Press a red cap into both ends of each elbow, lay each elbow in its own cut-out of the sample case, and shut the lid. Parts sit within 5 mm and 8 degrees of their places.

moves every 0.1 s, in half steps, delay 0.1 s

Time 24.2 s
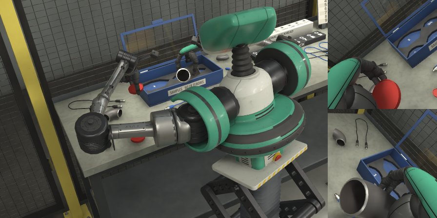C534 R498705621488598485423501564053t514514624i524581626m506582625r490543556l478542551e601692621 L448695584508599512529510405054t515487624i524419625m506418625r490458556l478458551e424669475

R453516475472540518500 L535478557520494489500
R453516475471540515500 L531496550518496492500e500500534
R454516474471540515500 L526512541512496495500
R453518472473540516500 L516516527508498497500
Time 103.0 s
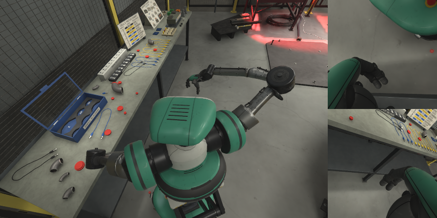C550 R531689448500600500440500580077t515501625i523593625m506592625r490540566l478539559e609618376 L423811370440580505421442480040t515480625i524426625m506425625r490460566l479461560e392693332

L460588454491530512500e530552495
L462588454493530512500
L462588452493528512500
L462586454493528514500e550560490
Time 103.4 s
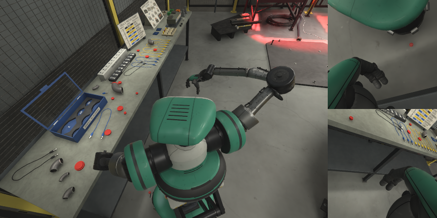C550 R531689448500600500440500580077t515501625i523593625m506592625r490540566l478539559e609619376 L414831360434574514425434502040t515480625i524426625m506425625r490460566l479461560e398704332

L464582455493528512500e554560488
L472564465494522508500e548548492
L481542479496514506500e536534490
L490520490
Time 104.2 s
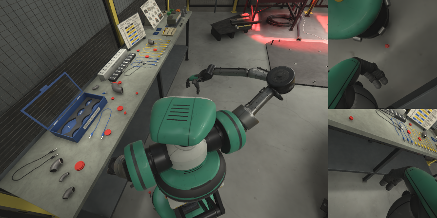C550 R531689448500600500440500580077t515501625i523593625m506592625r490540566l478539559e609619376 L405850350432569525435427522040t515480625i524426625m506425625r490460566l479461560e412718330

Li498492501m498492502
Li498492500m499492501
Li499492500m500492501
Li501492500m500492501
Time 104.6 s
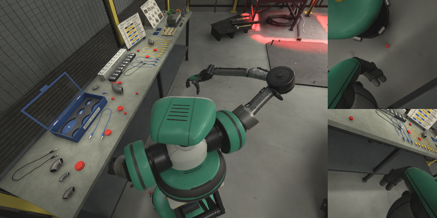C550 R531689448500600500440500580077t515501625i523593625m506592625r490540566l478539559e609619376 L406850350432569525435427522048t515481624i521418626m504417627r490460566l479461560e412718330

Li501492500m500492501
Li501492499m500492500
Li501492499m500492500
Li501492499m500492500
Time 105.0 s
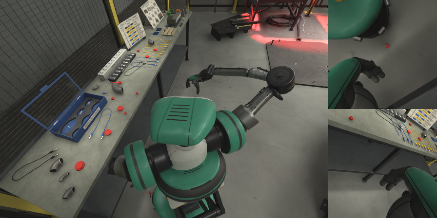C550 R531689448500600500440500580077t515501625i523593625m506592625r490540566l478539559e609619376 L406850350432569525435427522057t515481624i522408625m504408628r490460566l479461560e412718330

Li501492499m500492500
Li500492498m500492499
Li500492498m500494499
Li500492498m500494499
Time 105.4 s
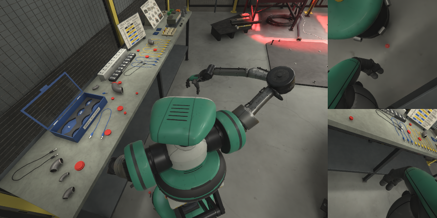C550 R531689448500600500440500580077t515501625i523593625m506592625r490540566l478539559e609619376 L406850350432569525435427522068t515481624i523398624m504398627r490460566l479461560e412718330

L502500500i501493497m500495498
L502506498i501493497m500496498
L504512496i501493497
L508520494i500493497
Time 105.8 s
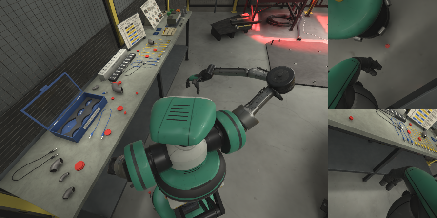C550 R531689448500600500440500580077t515501625i523593625m506592625r490540566l478539559e609619376 L406851350432569525435427522076t515481625i524388620m504391625r490460566l479461560e412719330

L510524494i500493496
L510520494i500493496
L506514496i501493496
Li501493496
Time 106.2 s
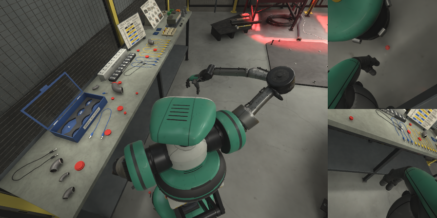C550 R531689448500600500440500580077t515501625i523593625m506592625r490540566l478539559e609619376 L408856349432569525435427522081t515480625i524378615m504390625r490460566l479461560e419723329

L502502500i501493496
Li500495496
Li500497498
Li500497498
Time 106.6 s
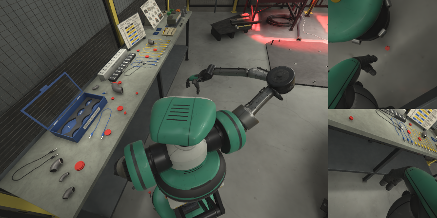C550 R531689448500600500440500580077t515501625i523593625m506592625r490540566l478539559e609619376 L408856349432569525435427522085t515480625i525371611m504390625r490460566l479461560e419723329

R500506500e506516504 L500506498i500497498e498508496
R500516500e514538509 L500516496i500497498e496518492
R500528502e517558513 L500528496i501497498e492530490
R498536502e517568513 L500536498e486540493
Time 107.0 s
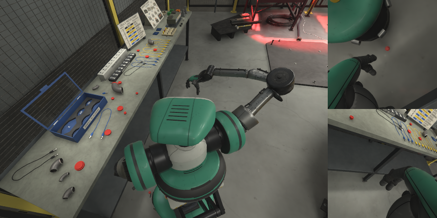C550 R531692448500600500440500580077t515501625i523593625m506592625r490540566l478539559e611625378 L408859348432569525435427522086t515480625i525368609m504390625r490460566l479461560e419727328

R498546502498500500500e515576513 L502546498i501497498e488548495
R498554502e515578515 L502554498498500500500i500498498e496556496
R500554500e513578513 L500554498i500498498e498556496
R500548500e510574510 L502548498i500497498e488550497
